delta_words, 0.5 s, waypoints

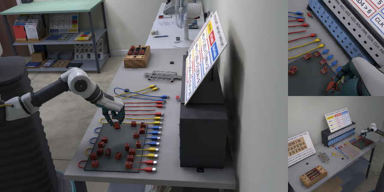R -149 622 940, 0 100 0, 97 0 23, 6, tips 15 33 124, 15 63 125, 7 44 67, -10 40 59, -21 39 54. Base. Camera 1570, -3 48 88, 100 7 0

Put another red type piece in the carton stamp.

R right 23 up 14 away 76 cw 43 close 6t501508498i501492498m500501496r500501497l500501498 B500500500
